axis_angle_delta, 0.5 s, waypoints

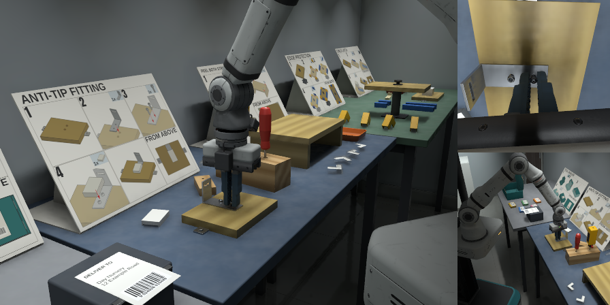R 540 234 836, 0 0 -100, -73 -68 -1, 8. Base. Camera -232 525 1179, 90 -33 -28, -35 -94 -1

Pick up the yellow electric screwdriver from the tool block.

position: 0.2 -0.2 2.2; rotation: 0.00 0.00 1.00 2.5; gripper: 5.7
base: -0.1 0.0 0.0
